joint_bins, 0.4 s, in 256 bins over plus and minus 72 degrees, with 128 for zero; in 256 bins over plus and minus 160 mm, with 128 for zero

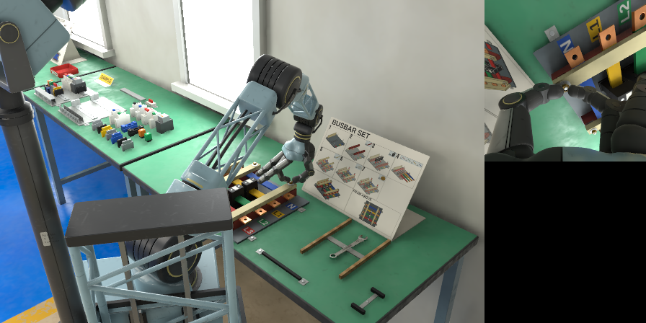R joints 51 52 20 80 -7 58 -126, 673 -435 73, -1 21 -98, -5 98 21, 6, tips 0 -15 158, 30 125 156, 0 15 161, -30 119 162. Torso joints 481. Base. Camera -882 -93 1066, 86 -9 -49, -13 -99 -4

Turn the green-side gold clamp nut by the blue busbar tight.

123 120 115 142 149 106 186 0 128 131 126 128 120 134 128 121 125 128 118 137 128 128 128 128
